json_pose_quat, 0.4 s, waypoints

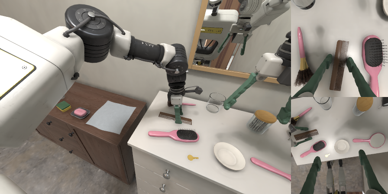R 568 -157 233, 0 0 -100, 0 -100 0, 124. L 668 48 18, 2 -22 -98, -100 -9 0, 49. Camera 202 35 484, 72 32 -61, 41 -91 0
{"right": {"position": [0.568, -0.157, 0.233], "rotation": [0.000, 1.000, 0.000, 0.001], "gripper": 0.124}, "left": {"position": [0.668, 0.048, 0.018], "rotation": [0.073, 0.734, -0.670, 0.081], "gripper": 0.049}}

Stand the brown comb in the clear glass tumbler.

{"right": {"position": [0.570, -0.158, 0.233], "rotation": [0.000, 1.000, 0.000, 0.000]}, "left": {"position": [0.668, 0.049, 0.006], "rotation": [0.074, 0.734, -0.670, 0.082], "gripper": 0.040}}
